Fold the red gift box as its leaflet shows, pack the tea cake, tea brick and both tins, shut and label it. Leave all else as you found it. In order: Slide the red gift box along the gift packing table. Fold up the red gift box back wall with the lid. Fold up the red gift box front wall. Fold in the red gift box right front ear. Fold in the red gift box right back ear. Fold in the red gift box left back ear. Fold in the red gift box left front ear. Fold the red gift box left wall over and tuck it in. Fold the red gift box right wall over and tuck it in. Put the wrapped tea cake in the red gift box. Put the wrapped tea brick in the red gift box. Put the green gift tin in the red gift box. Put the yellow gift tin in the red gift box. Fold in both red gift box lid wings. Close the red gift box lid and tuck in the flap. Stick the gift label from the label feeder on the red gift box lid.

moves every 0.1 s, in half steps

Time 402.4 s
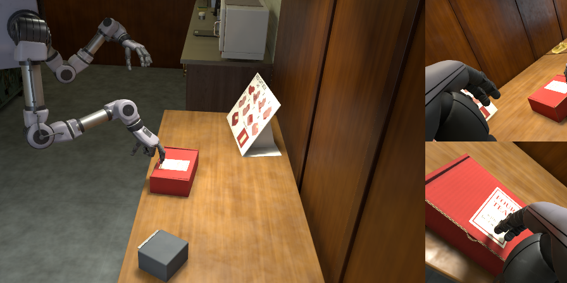C529 R442717603485599501599515493096t515487623i526606624m505606625r489540566l473538559e352679570 L416662716520588457420540544078t515500625i525407625m505407625r485407622l462407607e331671711

hold
R500508500500502500500
R502516501500504500500
R502520501500506500500
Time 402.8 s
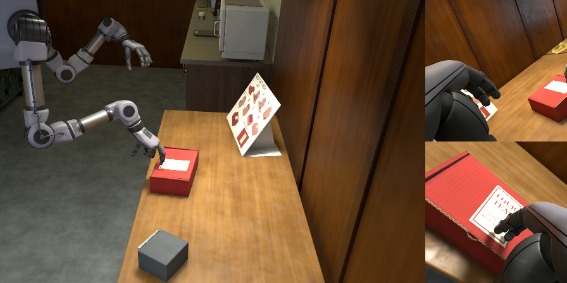C529 R442719603484599501598516491096t515487623i526606624m505606625r489540566l473538559e352679571 L416662716520588457420540544078t515500625i525407625m505407625r485407622l462407607e331671711

R504518500501506498500
R513514499501506498500
R524506496
R539504494
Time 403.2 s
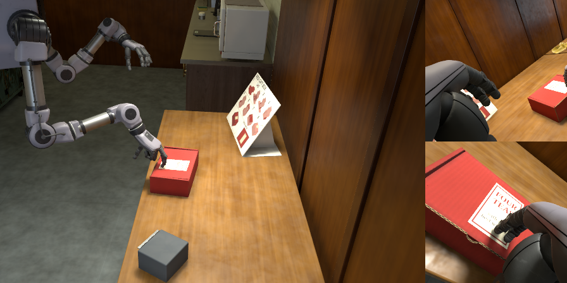C529 R444721603485599502598515488096t515487623i526606624m505604625r489540566l473538559e354679572 L416662716520588457420540544078t515500625i525407625m505407625r485407622l462407607e331671711

R550502492m500503500
R555502492m500505500
R558502492
R556502493m500506500
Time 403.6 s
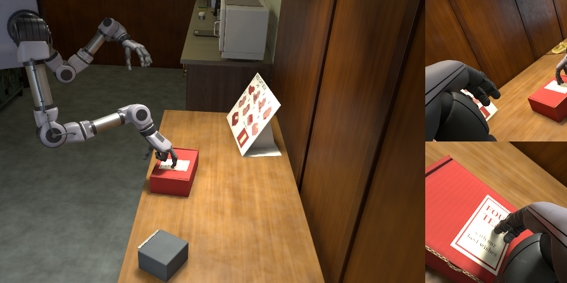C529 R456721601486599502598515488096t515487623i526606624m505603625r489540566l473538559e364678572 L416662716520588457420540544078t515500625i525407625m505407625r485407622l462407607e331671711

R555502492m500507500
R550502492
R545500493m500507499
R528490497
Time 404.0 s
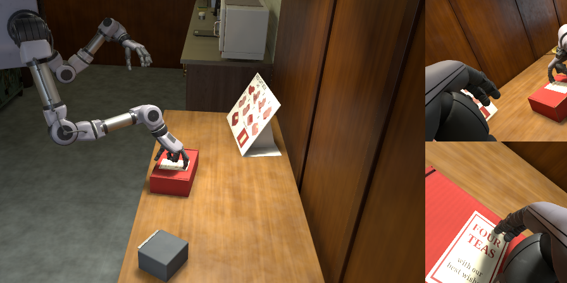C529 R467720600486599502598515487096t515487623i526606624m505607626r489540566l473538559e373676573 L416662716520588457420540544078t515500625i525407625m505407625r485407622l462407607e331671711

R505480503
R473480516m500498500
R444488528m500496500
R422496540
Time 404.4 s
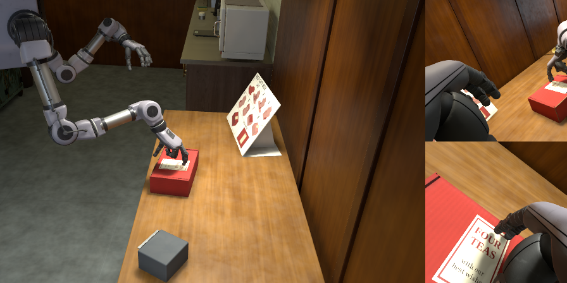C529 R463717603485599502598515488096t515487623i526606624m505608625r489540566l473538559e370677575 L416662716520588457420540544078t515500625i525407625m505407625r485407622l462407607e331671711

R413502544
R419506541
R436510533
R464516520
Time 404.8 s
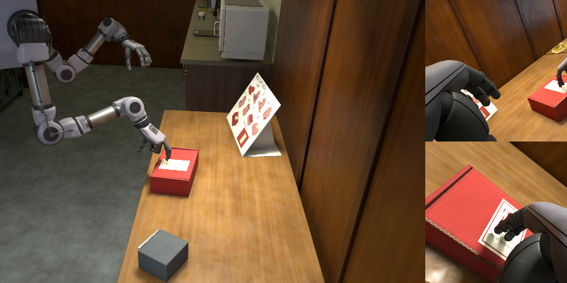C529 R446718611485599502598515488096t515487623i526606624m505607625r489540566l473538559e355681583 L416662716520588457420540544078t515500625i525407625m505407625r485407622l462407607e331671711

R485522509
R501520503
R511512498
R529504495
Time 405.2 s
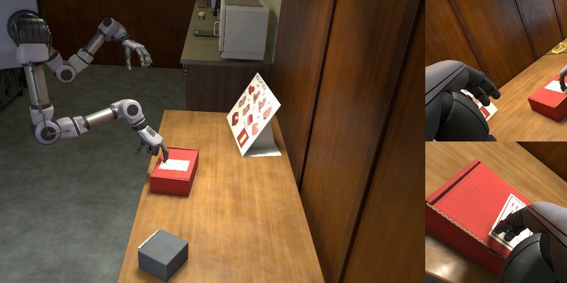C529 R445721612485599502598515488096t515487623i526606624m505605625r489540566l473538559e353682584 L416662716520588457420540544078t515500625i525407625m505407625r485407622l462407607e331671711

R546502494m500501501
R556500493m500503501
R556500493
R555502492m500505500
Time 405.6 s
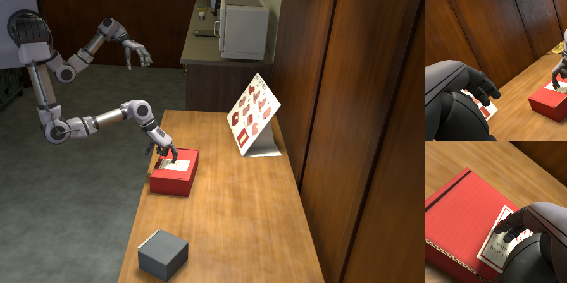C529 R456721611485599502598515488096t515487623i526606624m505603626r489540566l473538559e363680583 L416662716520588457420540544078t515500625i525407625m505407625r485407622l462407607e331671711

R555502492m500505500
R556502491m500506499
R552500493m500507499
R534492495
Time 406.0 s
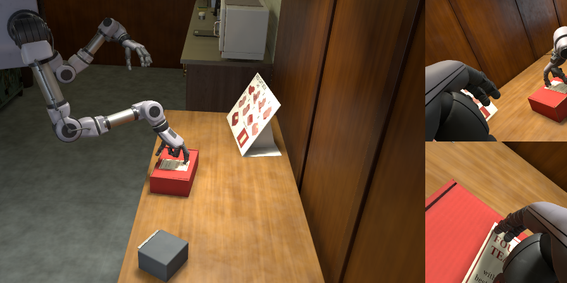C529 R468721609485599502598515488096t515487623i526606624m505606625r489540566l473538559e374678584 L416662716520588457420540544078t515500625i525407625m505407625r485407622l462407607e331671711

R517480496
R507470497m500499500
R501468498m500497500
R500480500
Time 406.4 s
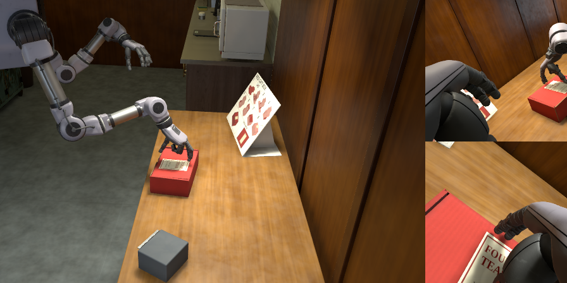C529 R470715609485599502598515488096t515487623i526606624m505608625r489540566l473538559e377677583 L416662716520588457420540544078t515500625i525407625m505407625r485407622l462407607e331671711

R500492500
hold
hold
R492484497499500497500
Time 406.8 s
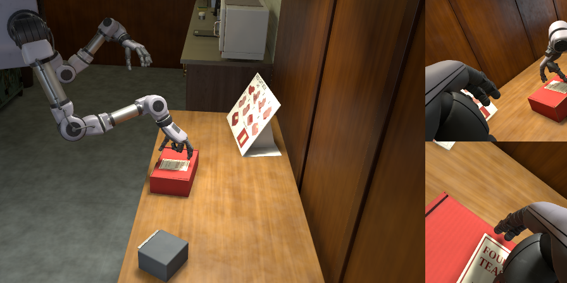C529 R470714609485599502598515488096t515487623i526606624m505607625r489540566l473538559e377677583 L416662716520588457420540544078t515500625i525407625m505407625r485407622l462407607e331671711

R483466494499500494500
R465450487498500489500
R445440482498500485500
R422446477497500479500
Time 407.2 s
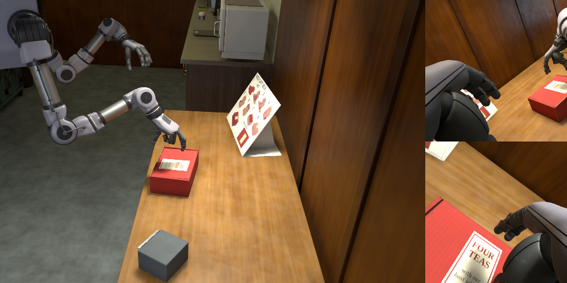C529 R463704606493600501599507487096t515487623i526606624m505607625r489540566l473538559e370678577 L416662716520588457420540544078t515500625i525407625m505407625r485407622l462407607e331671711

R407456471496500476500
R401464470497500475500
R405466470498500477500
R422474477497500482500
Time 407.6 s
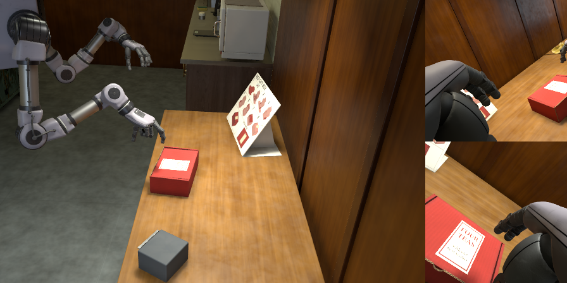C529 R442695599513599498598487487096t515487623i526606624m505607625r489540566l473538559e347678567 L416662716520588456420540544078t515500625i525407625m505407625r485407622l462407607e331671711

R446482484499500487500
R474490493500500493500
hold
hold
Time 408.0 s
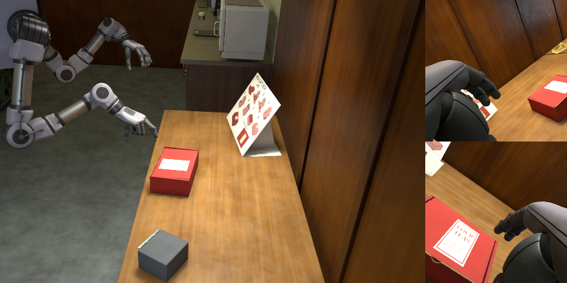C529 R437693598517598498598482488096t515487623i526606624m505607625r489540566l473538559e337676565 L416662716520588457420540544078t515500625i525407625m505407625r485407622l462407607e331671711

hold
hold
hold
R500502500
R499502502
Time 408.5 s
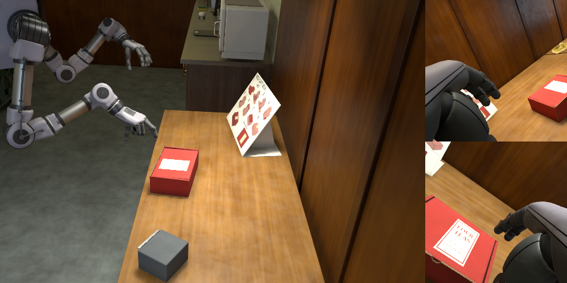C529 R437693598517598498598483488096t515487623i526606624m505607625r489540566l473538559e337676565 L416662716520588457420540544078t515500625i525407625m505407625r485407622l462407607e331671711

hold
hold
hold
hold
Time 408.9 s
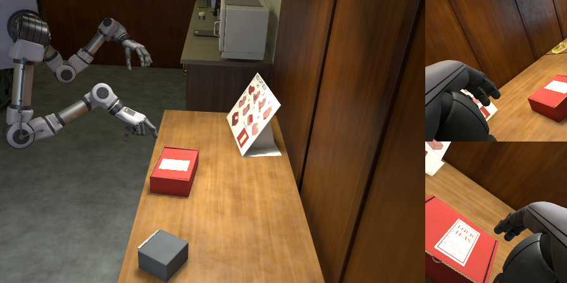C529 R437693598517598498598483487096t515487623i526606624m505607625r489540566l473538559e336676566 L416662716520588457420540544078t515500625i525407625m505407625r485407622l462407607e331671711

hold
hold
hold
hold
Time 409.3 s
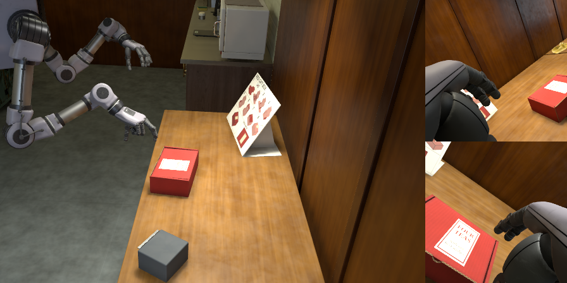C529 R437693598517598498598483487096t515487623i526606624m505607625r489540566l473538559e336676566 L416662716520588457420540544078t515500625i525407625m505407625r485407622l462407607e331671711

done
